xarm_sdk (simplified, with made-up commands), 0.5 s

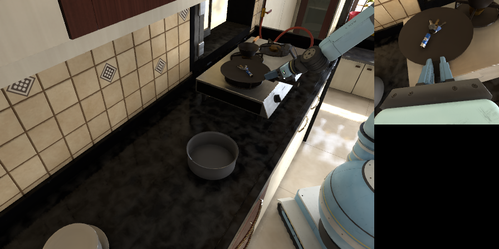R 426 492 214, 63 46 -63, 59 -81 0, 20. Camera -563 1051 825, 75 -13 -65, -17 -99 0
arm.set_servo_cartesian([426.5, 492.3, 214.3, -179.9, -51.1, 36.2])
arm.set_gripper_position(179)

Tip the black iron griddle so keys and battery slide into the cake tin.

arm.set_servo_cartesian([424.4, 492.1, 229.6, -180.1, -53.3, 36.3])
arm.set_gripper_position(0)
